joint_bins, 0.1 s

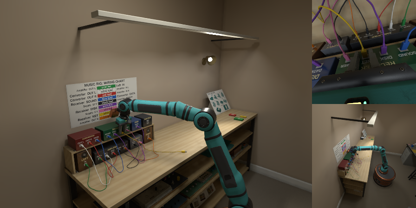R joints -11 19 72 -5 74 21, 895 137 190, 28 -4 -96, 16 99 0, 27. Camera -100 1123 733, 55 -80 -24, -82 -57 -1

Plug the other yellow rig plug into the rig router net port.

128 126 127 127 131 131 67
